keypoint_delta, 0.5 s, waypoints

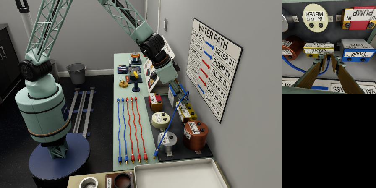R 223 583 846, 51 86 0, 2 -2 100, 24. Camera 701, 0 55 84, 100 0 0

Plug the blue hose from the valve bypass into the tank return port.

R455464482492505497483511497
